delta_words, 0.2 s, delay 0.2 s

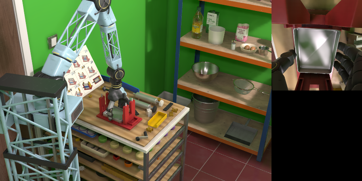R -116 1291 1920, 1 100 0, 57 -1 82, 105, tips 0 -68 176, 30 61 178, 0 61 178, -30 61 178. Base. Camera 1347, 0 51 86, 100 0 0

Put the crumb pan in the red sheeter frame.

R right 0 tipaway 0 open 2t500499500i500501500m500501500r500501500 B500500500
